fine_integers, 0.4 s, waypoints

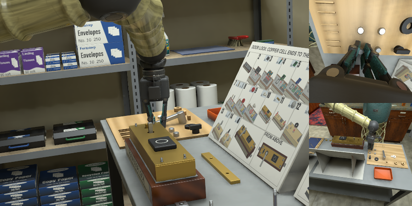R 663 18 42, -1 0 -100, 98 -18 -1, 13. Camera 510 -1206 381, 12 97 -21, 99 -14 -8
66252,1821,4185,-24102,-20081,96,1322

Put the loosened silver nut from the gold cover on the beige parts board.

66263,1777,2652,-24079,-20106,36,951
